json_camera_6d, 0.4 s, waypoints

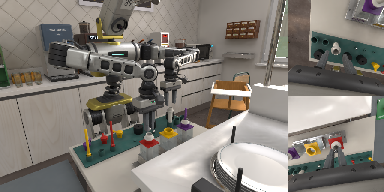R 19 117 671, 2 95 30, -80 20 -57, 13. L 143 34 967, 3 95 30, -80 20 -57, 44. Base. Camera 1279, -2 -95 -30
{"right": {"position": [0.019, 0.117, 0.671], "rotation": [0.603, 0.227, -0.765, -0.797, 0.201, -0.569], "gripper": 0.013}, "left": {"position": [0.143, 0.034, 0.967], "rotation": [0.602, 0.223, -0.766, -0.798, 0.199, -0.569], "gripper": 0.044}, "base": [0.000, 0.000, 0.000]}

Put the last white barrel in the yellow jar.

{"right": {"position": [0.019, 0.120, 0.672], "rotation": [0.597, 0.229, -0.769, -0.802, 0.194, -0.565], "gripper": 0.010}, "left": {"position": [0.143, 0.038, 0.968], "rotation": [0.608, 0.224, -0.762, -0.794, 0.195, -0.576], "gripper": 0.044}, "base": [0.000, 0.000, 0.000]}
